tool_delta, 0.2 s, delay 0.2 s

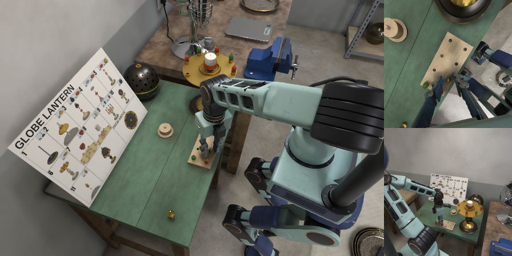R 60 757 492, 0 100 0, 91 0 42, 32. Camera 799, 0 79 61, 100 0 0

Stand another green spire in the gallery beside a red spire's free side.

R500500500500500500479
